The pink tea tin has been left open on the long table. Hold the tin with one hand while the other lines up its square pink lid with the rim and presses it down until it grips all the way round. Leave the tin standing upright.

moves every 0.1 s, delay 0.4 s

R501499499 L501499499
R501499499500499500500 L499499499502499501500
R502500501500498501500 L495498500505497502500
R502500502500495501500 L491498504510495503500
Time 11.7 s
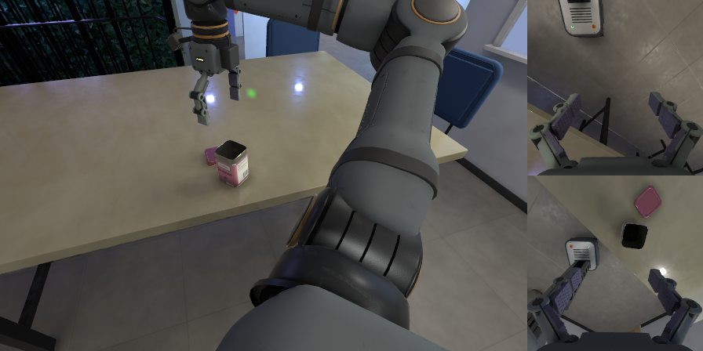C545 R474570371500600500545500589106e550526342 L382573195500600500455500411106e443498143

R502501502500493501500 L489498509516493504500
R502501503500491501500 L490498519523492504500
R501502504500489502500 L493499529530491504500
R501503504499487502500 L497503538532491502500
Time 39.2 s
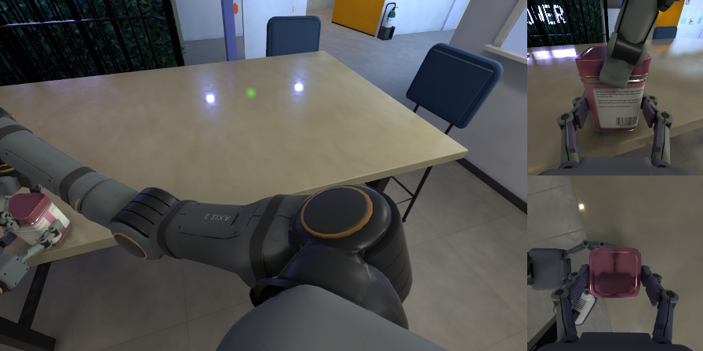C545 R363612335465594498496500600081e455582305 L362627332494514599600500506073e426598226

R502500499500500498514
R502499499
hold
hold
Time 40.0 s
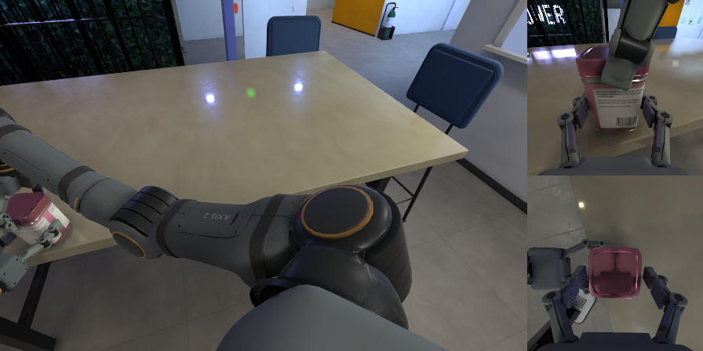C545 R363612335466594498496501600095e455581305 L362626332494514599600500506073e427598225

R501474498
R500472498
R500479498
hold
R501496499
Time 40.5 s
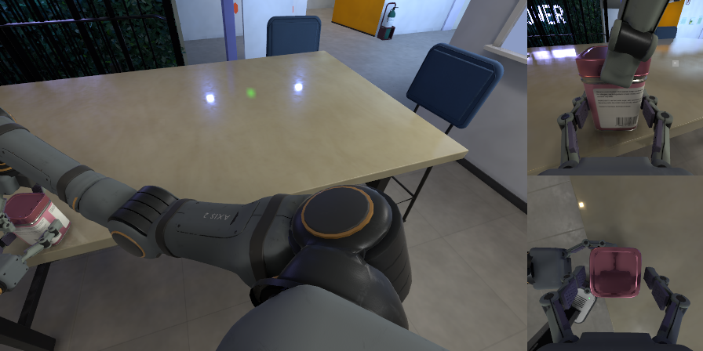C545 R363611335466594498496501600095e455581305 L362627332494514599600500506073e427598225

hold
R502498499500500501460
R502498499500500501460
R502499499500500500460
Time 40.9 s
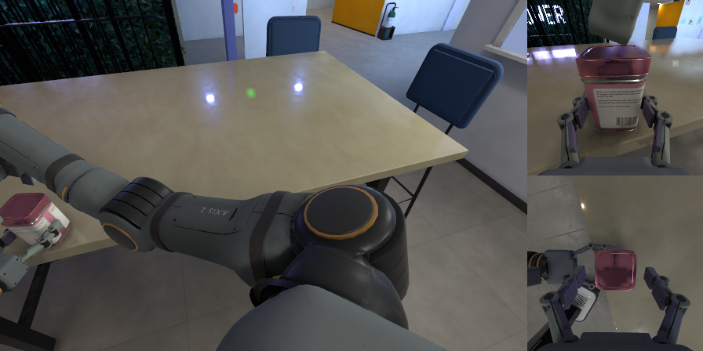C545 R362604334466594498496500600095e453576305 L362627332494514599600500506073e427598225

R502500499500500500460
R502499499500500500460
R502499499500500500460
R502499499500500500460
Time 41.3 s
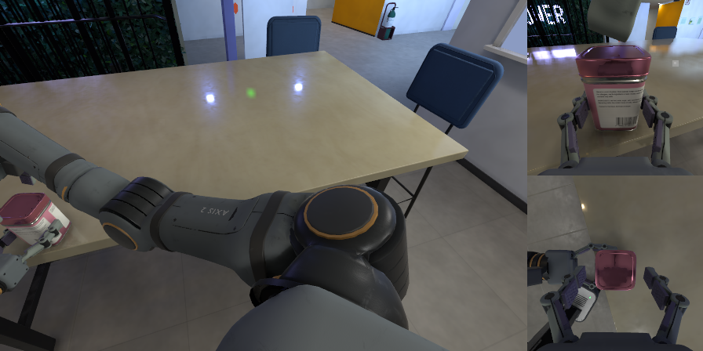C545 R362603334466594498496501600091e453577305 L362627332494514599600500506073e427598225

R501499498500500500461
hold
hold
R502499499
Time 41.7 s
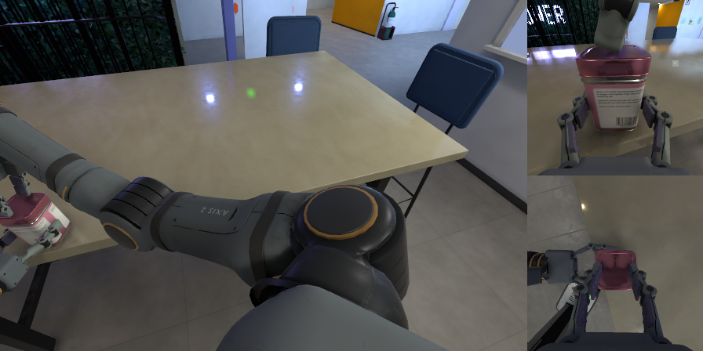C545 R363603334466594498496501600039e453577306 L362627332494514599600500506073e427598225

hold
hold
R502500499
R502503499
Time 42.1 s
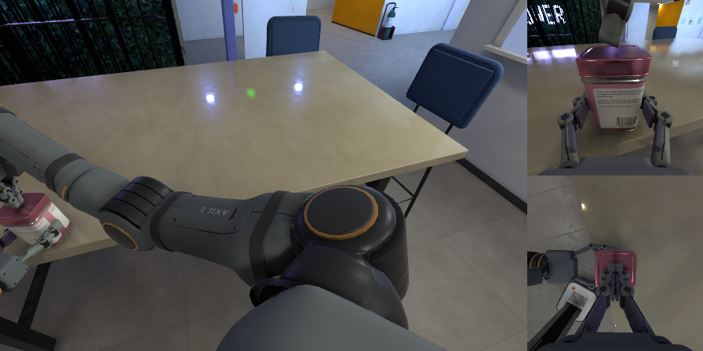C545 R362603334466594498496501600000e453576305 L362627332494514599600500506073e427598225

R501506499
R501508498
R502508498
R502511498
R502514498
R501516499
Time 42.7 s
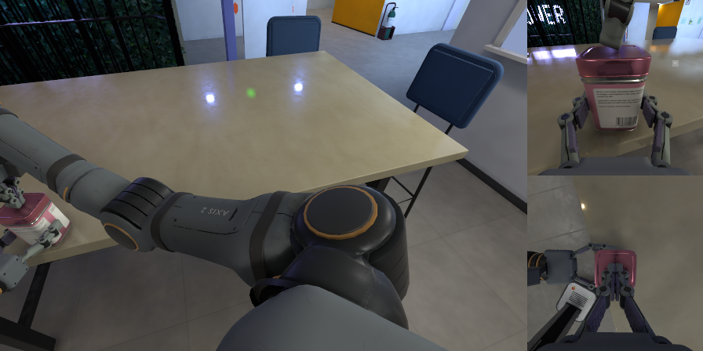C545 R362604335466594498496501600000e454577305 L362627332494514599600500506073e427598225

R501518499
R501518499
R501519499
hold
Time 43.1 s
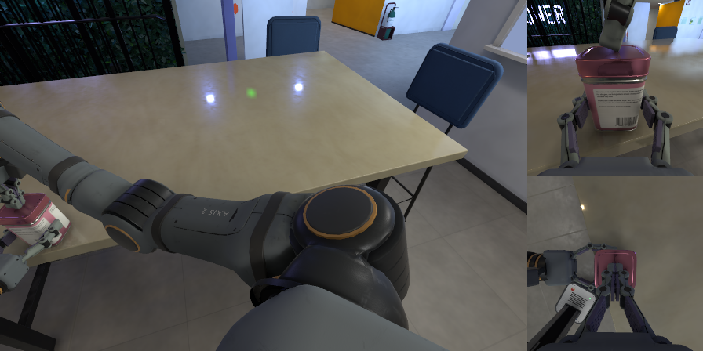C545 R362605335465594498496500600000e453578306 L362627332494514599600500506073e426598226

hold
R501507499
R501497499500500498540
R501494499500500498540
R501494499500500499540
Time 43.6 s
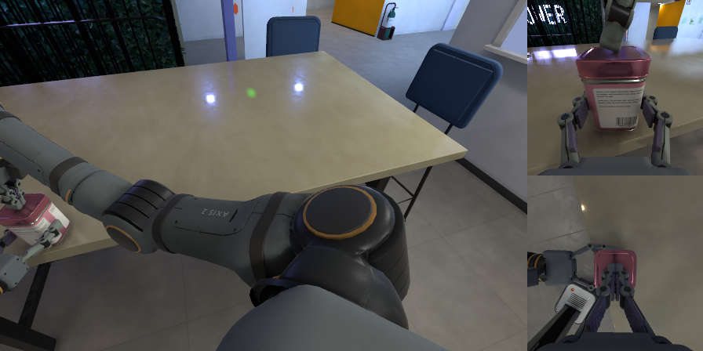C545 R362605335464593498496500600000e453578306 L361627332494514599600500506073e425597226

R502495499500500500540
R502497498500500501540
R502498499500500501540
R502499499500500500540
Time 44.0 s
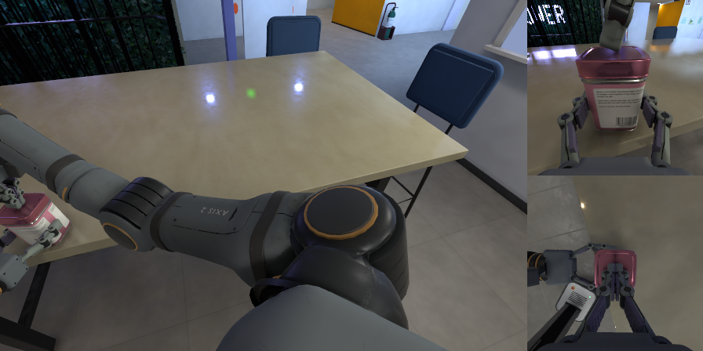C545 R362604335466594498496500600000e453577305 L362626332494514599600500506073e427598225

R502499499500500500540
R502499499500500500540
R502499499500500500540
R502499499500500500540
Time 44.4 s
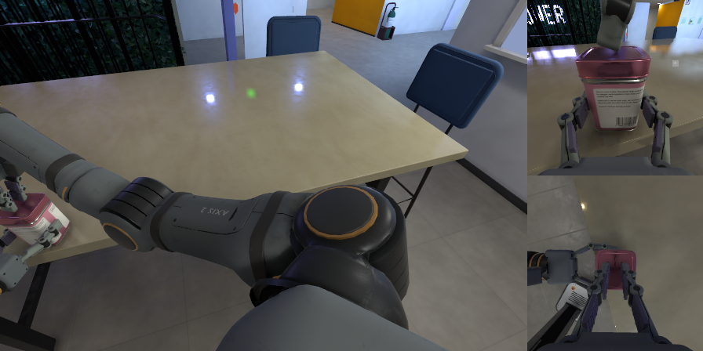C545 R362603334466594498496500600025e453577305 L362626332494514599600500506073e427598225

R501499498500500500527
hold
hold
R502500499
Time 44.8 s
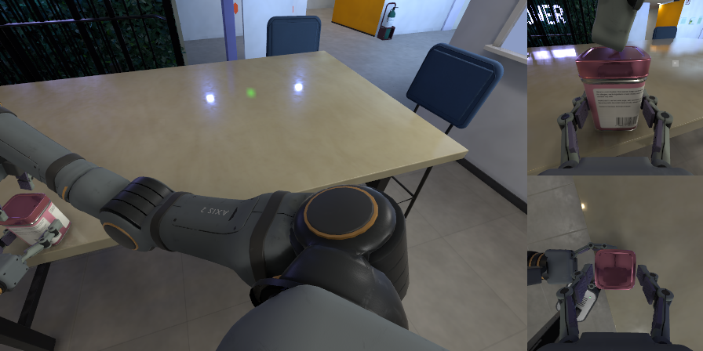C545 R363604335466594498496501600081e453577306 L362627332494514599600500506073e427598225

R502503499
R503507499
R503513499
R503517499501500500500
R502517499
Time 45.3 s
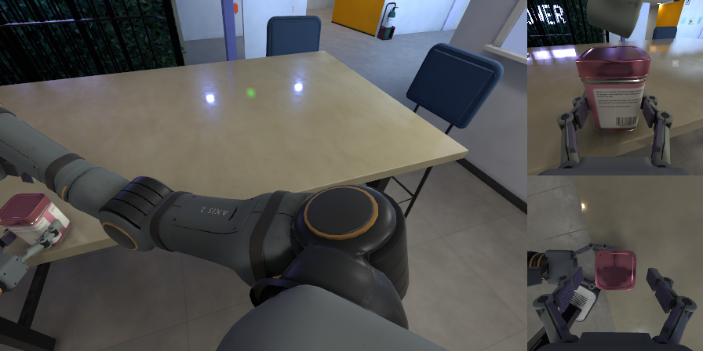C545 R362604334466594498496501600101e453576305 L362627332494514599600500506073e427598225

R502514498
hold
hold
R502500499
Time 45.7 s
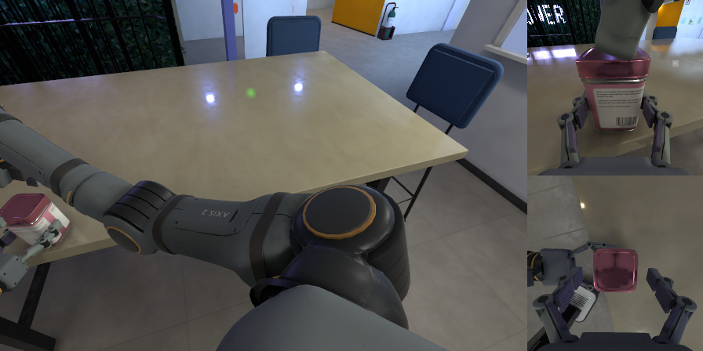C545 R363608334466594498496501600101e454579305 L362627332494514599600500506073e427598225

R502499499500500500466
hold
hold
hold
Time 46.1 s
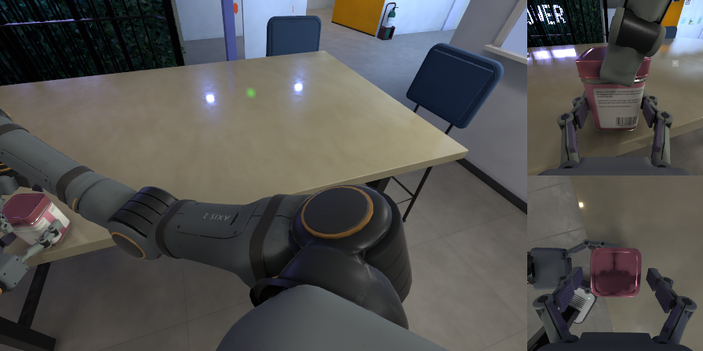C545 R363611334466594499496500600101e455581305 L362627332494514599600500506073e427598225

hold
hold
hold
hold
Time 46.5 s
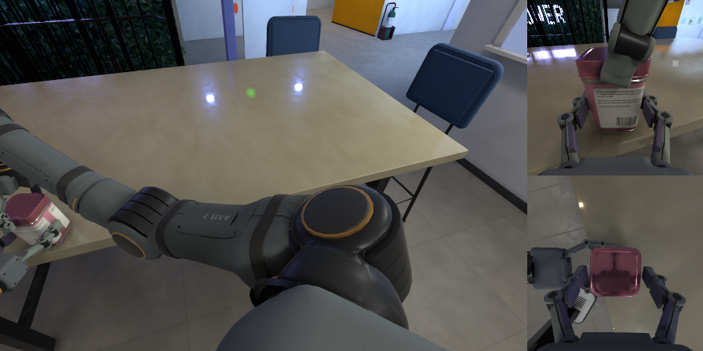C545 R363611334466594499496500600084e455581305 L362627332494514599600500506073e427598225

hold
hold
R501500498
R501500497
hold
hold
hold
L502498498500500500533
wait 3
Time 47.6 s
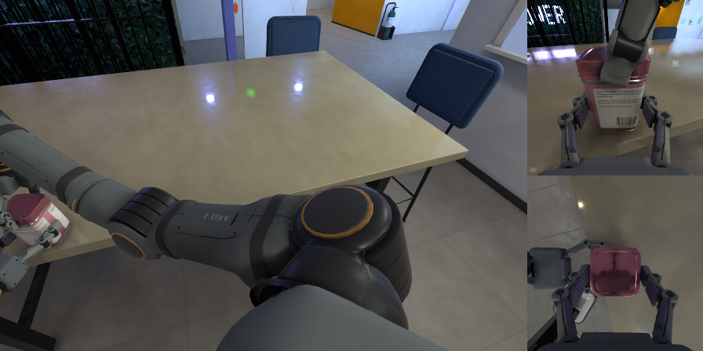C545 R363611334466594499496500600081e455581304 L362627332494514599600500506073e427598225

hold
hold
hold
hold
R501499499 L502498497
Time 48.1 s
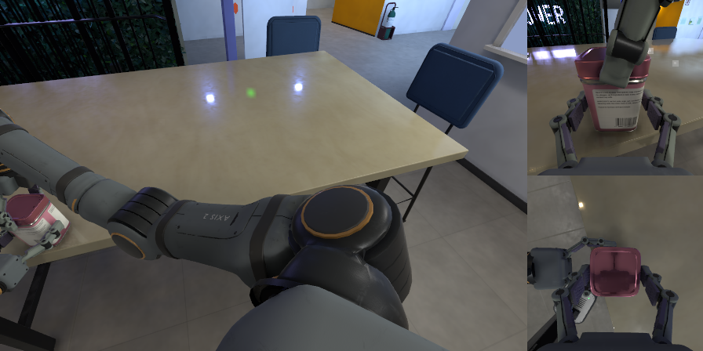C545 R363611334466594499496500600081e455581304 L362627332494514599600500506090e427598225

R501496501 L502497492
R503492504 L502495484
R508488511 L503492473
R516485518500499501500 L504489463
R528486527500498500500 L505488458
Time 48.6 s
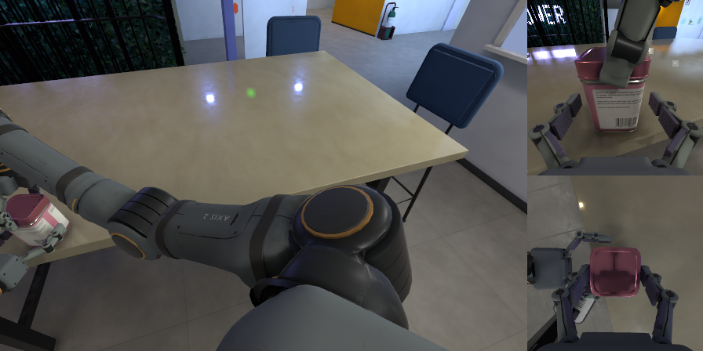C545 R363611334466594499496500600081e455581304 L362626332494514599600500506106e427598225

R538490534500497500500 L505488457
R545494539500496500500 L504490465
R548497541500495500500 L503493474
R551499541500494500500 L502495485
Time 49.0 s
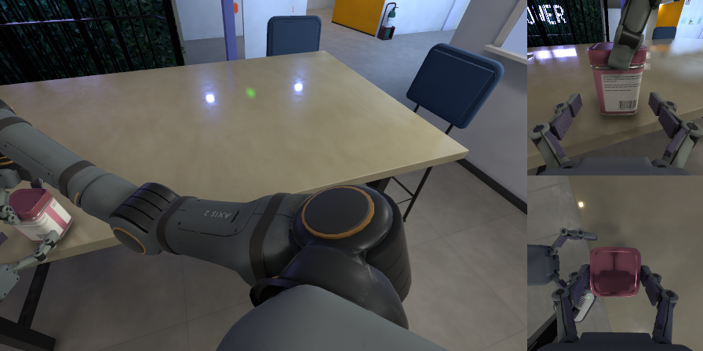C545 R365609337466594498496500600081e456581306 L363625325494514599600500506106e432606220

R552500540500493500500
R554499538501492500500
R555499536501491499500
R557498534500490499500 L501499499
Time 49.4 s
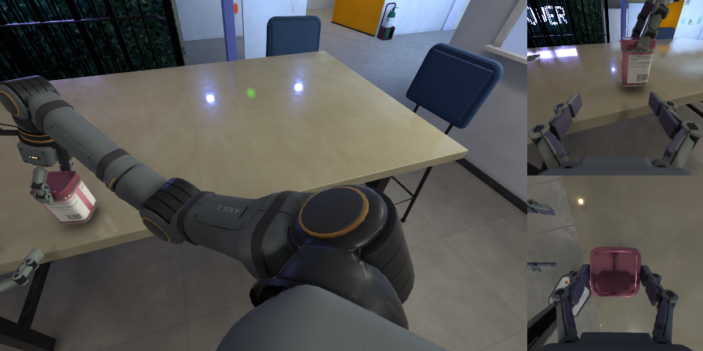C545 R378606350466594497491500600081e462586315 L363622312494514599600500506106e437614213

R558498531500489499500
R559499529500488499500
R560499526500488500500
R561498523500487500500
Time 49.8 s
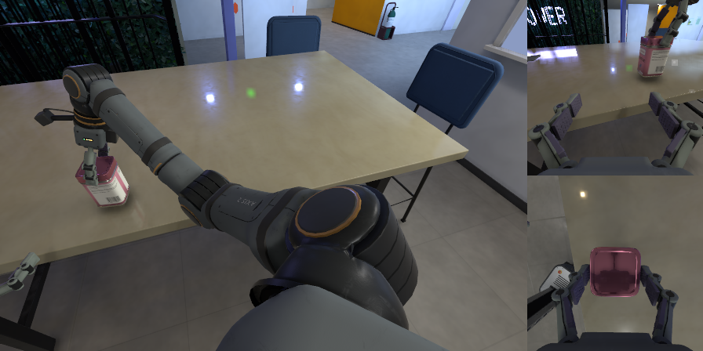C545 R396607364466594494482500598081e475592326 L363621310494514599600500506106e437615212

R562498520500486500500
R563498518500485499500
R564498516500484499500
R565498514500484499500
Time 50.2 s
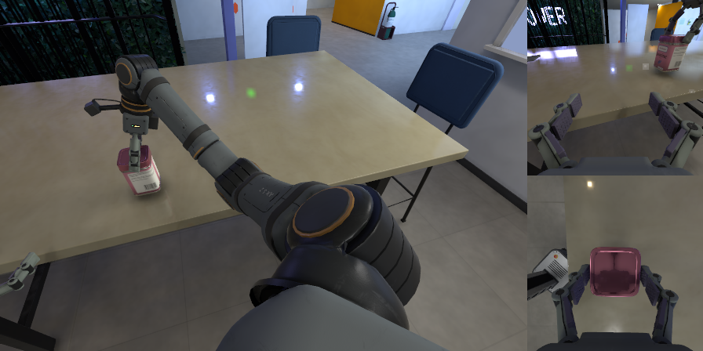C545 R415607375467594489469500595081e490593337 L363621311495514599600500505106e437615212

R565498512500483500500
R565499510500483500500
R564500509500483500500
R556502507500485500500
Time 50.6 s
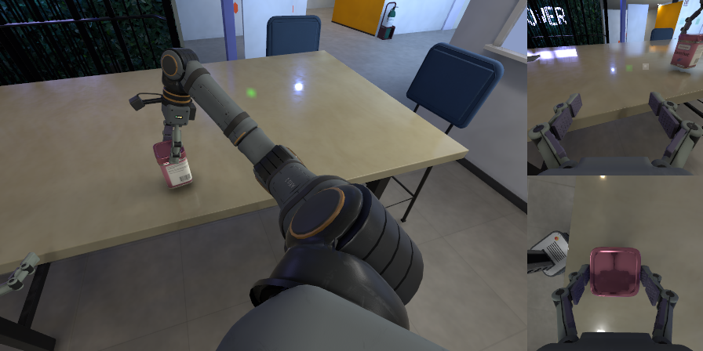C545 R437607382470594484453500588081e510590344 L363621310495514599600500505106e436615212

R546505505500487499500
R530508502500491499500
R518509499
R508508498500498500500
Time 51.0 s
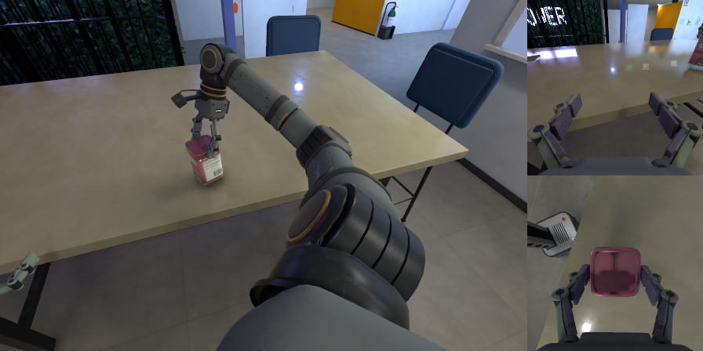C545 R458607387473594478436500577081e532579349 L363621310495514599600500505106e436615212

R504505498
R503502497
R503500497
hold
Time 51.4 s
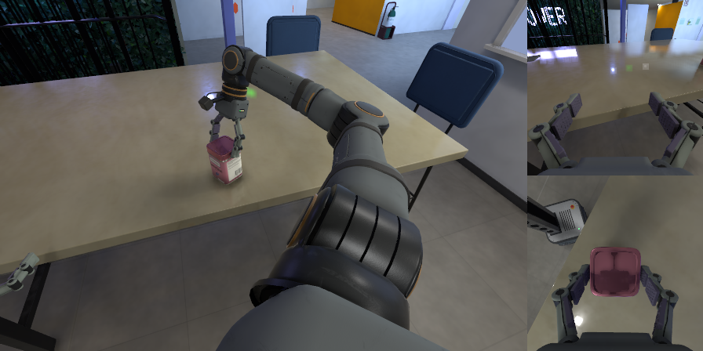C545 R470610389477594475427500568081e543567349 L363621310494514599600500506106e436615212

hold
hold
hold
hold
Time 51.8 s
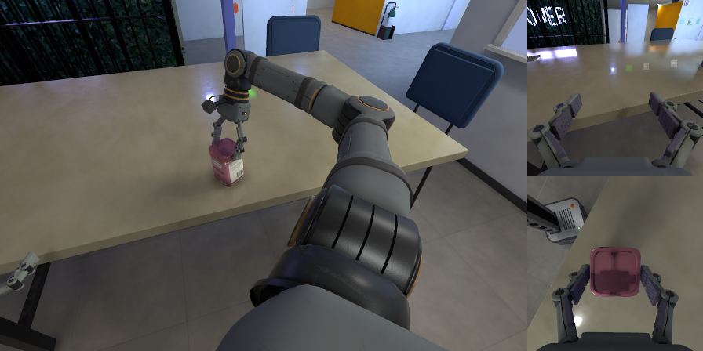C545 R471611389477594475426500568081e545565349 L363621310494514599600500506106e436615212

L500499499
hold
hold
hold
R502500497500500500525
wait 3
R502498497
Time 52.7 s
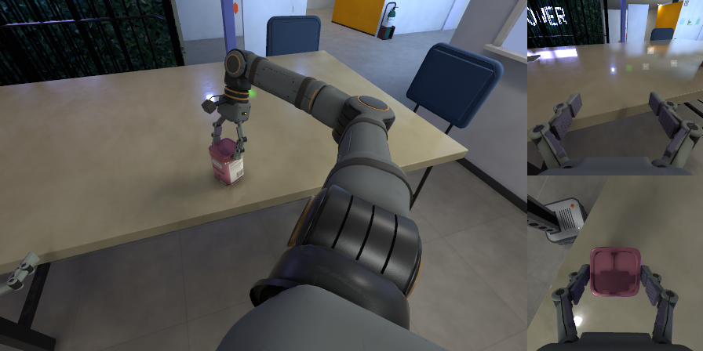C545 R471611389477594475426500568081e545565349 L363621311494514599600500506106e436614212

hold
R502497497
R503494498
R505489500
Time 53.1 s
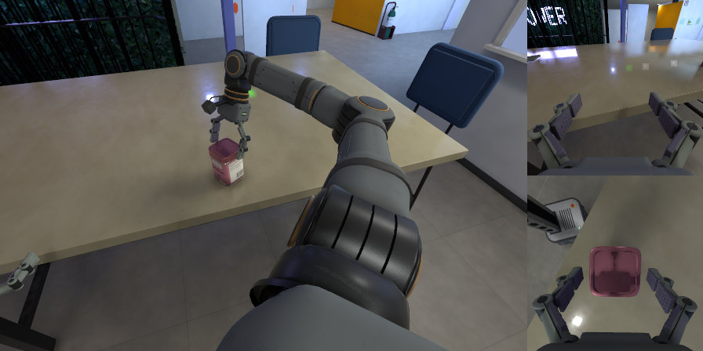C545 R471612389477594475426500568105e545565349 L363621311494514599600500506106e436614212

R507481502
R509474504
R509469505
R509469505
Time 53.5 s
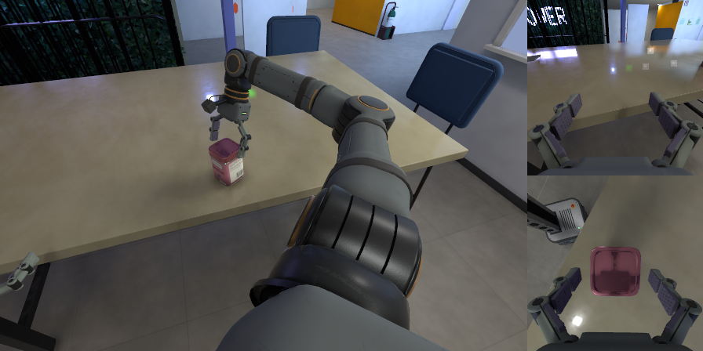C545 R471611389477594475426500568106e545565349 L363621311494514599600500506106e436614212

R508475503
R506482501
R505489499
hold
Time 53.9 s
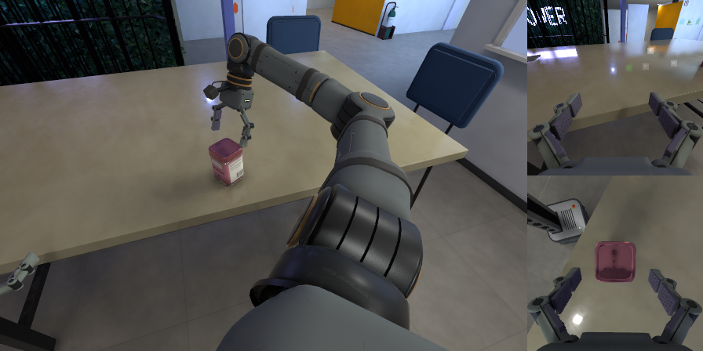C545 R473602392476594475426500568106e544564349 L363621311494514599600500506106e436614212

hold
hold
hold
R501499498
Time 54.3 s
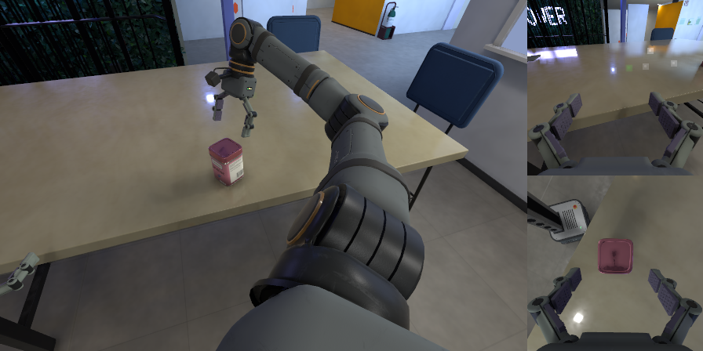C545 R475596393477594475426500568106e542565350 L363621311494514599600500506106e436614212

hold
hold
hold
R502499497
hold
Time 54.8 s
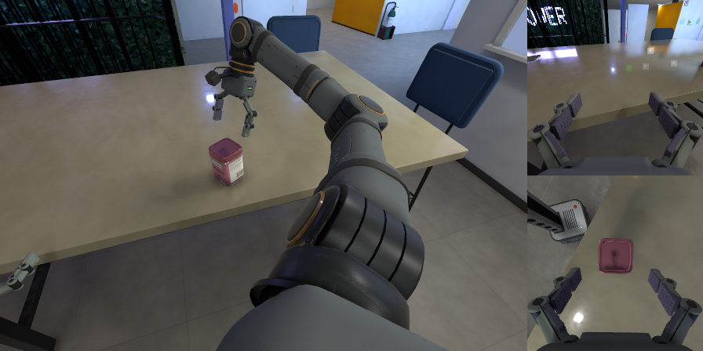C545 R475596393477594475426500568106e542565350 L363621311494514599600500506106e436614212

hold
hold
hold
hold
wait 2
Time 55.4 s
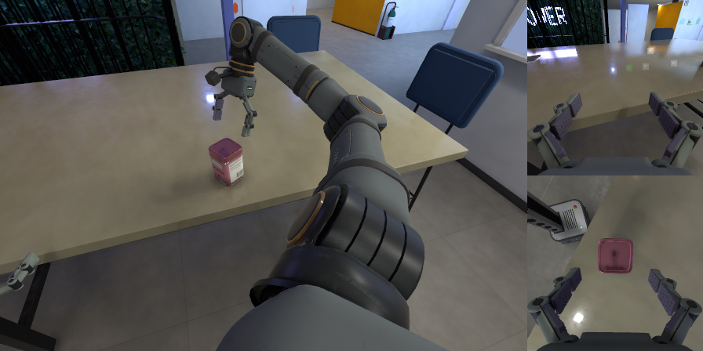C545 R475596393477594475426500568106e541566350 L363621311494514599600500506106e436614212

hold
hold
hold
hold
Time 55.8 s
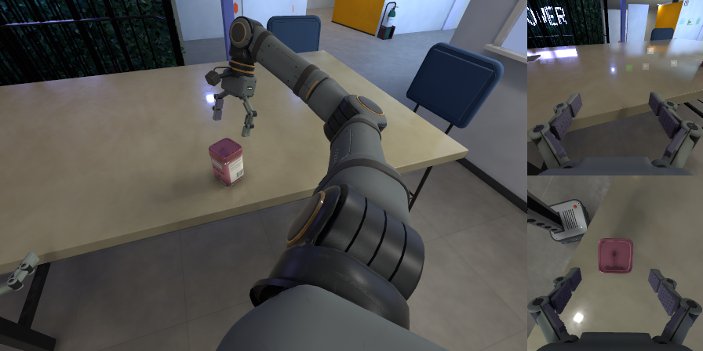C545 R475596393477594475426500568106e541566350 L363621311494514599600500506106e436614212

done
